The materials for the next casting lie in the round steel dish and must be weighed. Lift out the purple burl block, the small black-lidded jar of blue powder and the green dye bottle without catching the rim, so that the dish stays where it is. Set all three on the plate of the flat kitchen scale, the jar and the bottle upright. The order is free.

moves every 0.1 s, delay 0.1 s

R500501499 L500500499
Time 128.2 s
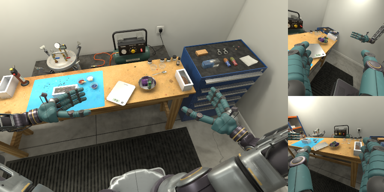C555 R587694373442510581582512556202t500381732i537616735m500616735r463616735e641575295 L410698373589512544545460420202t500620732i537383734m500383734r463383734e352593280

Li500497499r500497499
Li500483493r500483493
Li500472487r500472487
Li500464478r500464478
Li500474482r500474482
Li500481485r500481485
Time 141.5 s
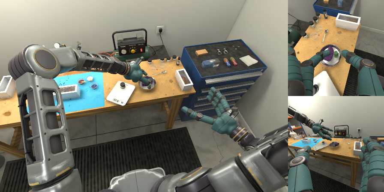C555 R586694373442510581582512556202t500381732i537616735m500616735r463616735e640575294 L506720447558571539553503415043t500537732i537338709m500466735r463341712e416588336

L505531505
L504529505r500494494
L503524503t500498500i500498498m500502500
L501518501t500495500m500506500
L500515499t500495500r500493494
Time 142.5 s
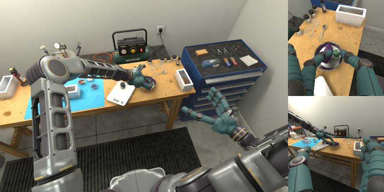C555 R586694373443510581582512556202t500381732i537616735m500616735r463616735e640575294 L509738449559571539553503415024t500529732i537339710m500477735r463336707e416604342

Lt500495500m500506500
Lt500499500m500502499
Lt500497499i500498498m500506497r500502501
L499500499t500494497i500503502m500511495r500507506
Lt500492497i500509507m500513495r500510508
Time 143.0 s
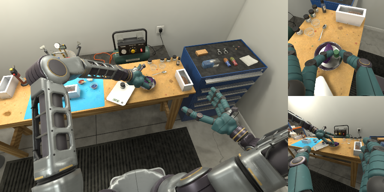C555 R586694373443510581582512556202t500381732i537616735m500616735r463616735e640575294 L509737449559571539553503415017t500526732i537342712m500480734r463339709e416604342

Lt500493497i500510508r500510508
Li500507505r500510508
Lt500493498i500504502r500510507
L499494499i500503502r500511507
L499486499i500506504r500511507
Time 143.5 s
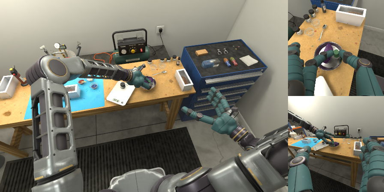C555 R586694373442510581582512556202t500381732i537616735m500616735r463616735e640575294 L509737449559571539553503415016t500525732i537356723m500481734r463354721e416604342

L497475498i500508505r500511506
L493468497i500504503r500511506
L481469497500501500500i500502501r500509504
L466478496t500492497r500508504
L453491495i500497498r500507503
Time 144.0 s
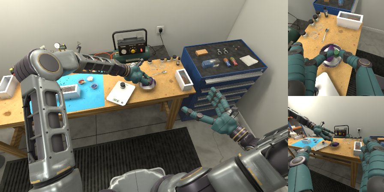C555 R586694373442509581582512556202t500381732i537616735m500616735r463616735e640575294 L504724449559571540553504415016t500525732i537364728m500481734r463370730e415594338

L448499494500502499500
L447504494
L447506494e474505490
L450509494500502500500
L453512494
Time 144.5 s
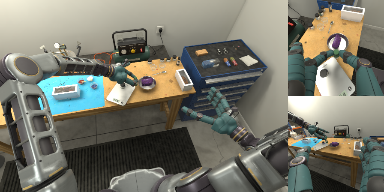C555 R587694373442510581582512556202t500381732i537616735m500616735r463616735e640575294 L479724446560570539551504414016t500525732i537361726m500481734r463376732e401593331

L465517496
L481520498
L496521498
L501518498
L500511499
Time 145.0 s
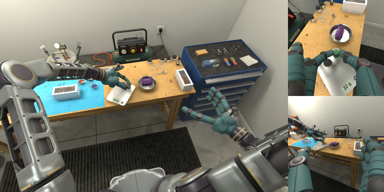C555 R586694373442510581582512556202t500381732i537616735m500616735r463616735e640575294 L467733445561570537550503413016t500525732i537361726m500481734r463376732e393599330

hold
hold
L500500499
hold
hold
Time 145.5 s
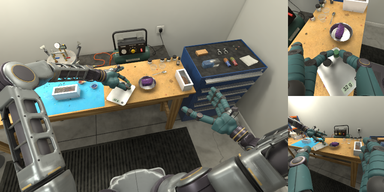C555 R587694373443510581582512556202t500381732i537616735m500616735r463616735e640575294 L467735445560570538550504413016t500525732i537361726m500481734r463376732e393601330

hold
L499501499
L499503499
L499505499
L499505499
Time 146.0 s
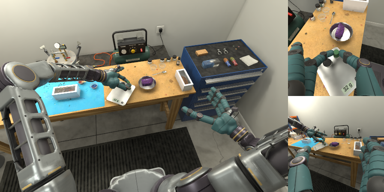C555 R587694373443510581582512556202t500381732i537616735m500616735r463616735e640575294 L467736445560570538550504413016t500525732i537361726m500481734r463376732e393602331

L499504499
L499504499
L500500499
hold
hold
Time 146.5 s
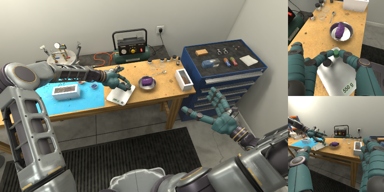C555 R587694373443510581582512556202t500381732i537616735m500616735r463616735e640575294 L467737445560570538550504414016t500525731i537361726m500481734r463376732e393603331

hold
L499500498
hold
Lt500495498i500498499m500508497
Lt500499499i500499500m500502499
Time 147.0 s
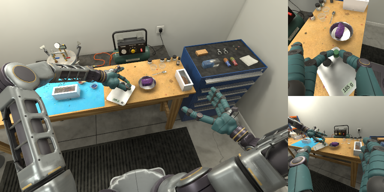C555 R586694373442510581582512556202t500381732i537616735m500616735r463616735e640575294 L467737445560570538550504414016t500525731i537361726m500481734r463376732e393602331

Lt500501500m500499500
L499499499t500501500i500501501m500499500
Lt500502500m500499500
Lt500503500m500498500
L500500499t500507500i500492495m500492500r500491496
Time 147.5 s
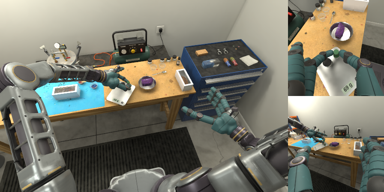C555 R586694373442510581582512556202t500381732i537616735m500616735r463616735e640575294 L467736445560570538550504414021t500528732i537361727m500478735r463376732e393602331

Lt500502500i500487491m500497500r500479489
L499494499t500506500i500490493m500494500r500478487
L499486498t500510500i500484488m500490500r500479486
L507479501500501500500t500515500i500487490m500485500r500481486
L520480505501502501500i500489490m500488500
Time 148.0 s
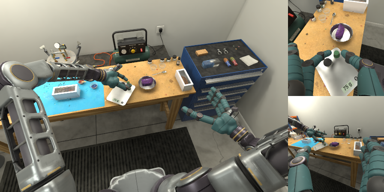C555 R587694373442510581582512556202t500381732i537616735m500616735r463616735e640575294 L467732445560570538550504414041t500537732i537345715m500467735r463349717e393600330

L535487510502503501500t500506500i500493494r500491493
L543496514503503502500
L546503515504503502500
L546505515504502502500r500499499
L542505513504502502500
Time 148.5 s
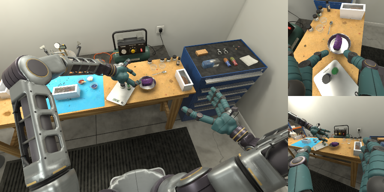C555 R586694373443510581582512556202t500381732i537616735m500616735r463616735e640575294 L486729452560570537545508411059t500545732i537336707m500458735r463336707e404599335

L536504511
L526503508503501501500
L518503505
L509501503502500500500
hold
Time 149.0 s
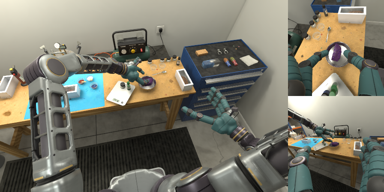C555 R586694373443510581582512556202t500381732i537616735m500616735r463616735e640575294 L501730457560570538543513410059t500545732i537336707m500458735r463336706e416602341

hold
hold
L501509499501499500500
L504518500501497500500
L506527501500496500500
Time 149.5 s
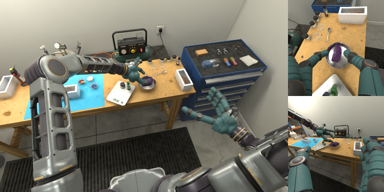C555 R586694373443510581582512556202t500381732i537616735m500616735r463616735e640575294 L502732458559570540543514411059t500545732i537336707m500458735r463336706e416603342

L507530502501495500500
L506528502
L504524502501498500500t500497500m500504500
L501517502t500495500m500506500
L500514499m500506500
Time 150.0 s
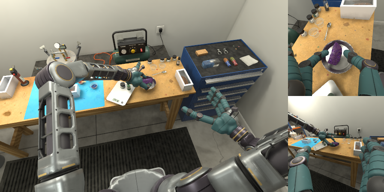C555 R586694373443510581582512556202t500381732i537616735m500616735r463616735e640575294 L505747459557570543548514413054t500543732i537336707m500461735r463336706e417615345

L499509498t500495500m500506500
Lt500495500m500506500
L500501499m500506500
L500501499t500496500m500506499
Lt500499500m500502499
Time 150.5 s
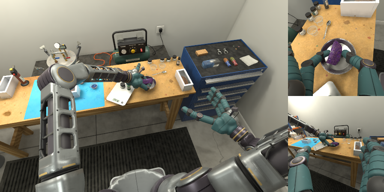C555 R586694373443510581582512556202t500381732i537616735m500616735r463616735e640575294 L505749459557570543548514414041t500537732i537336707m500468735r463336706e417617346

Lt500496499i500502502m500508497r500504504
Lt500491497i500507506m500515495r500510508
Lt500488496i500511509m500519493r500510508
Li500511509m500518494r500510508
Li500510508r500510507
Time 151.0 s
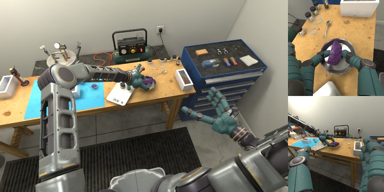C555 R586694373443510581582512556202t500381732i537616735m500616735r463616735e640575294 L505749459557570543548514414038t500536731i537346715m500470734r463346715e417618346

Lt500488497i500510507r500510507
Li500510507r500511507
L499498499i500508505r500511507
L499489499i500508505r500511506
L499478499r500511506
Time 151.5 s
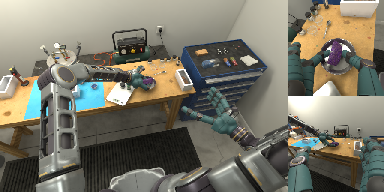C555 R586694373443510581582512556202t500381732i537616735m500616735r463616735e640575294 L505748459557570543548514414038t500536732i537360725m500470734r463364727e417616345

L499464499i500506503m500517495r500509504
L496456497r500508504
L489455494500501500500i500504502r500506502
L478460490499503500500t500488496i500505502
L464469485499504500500
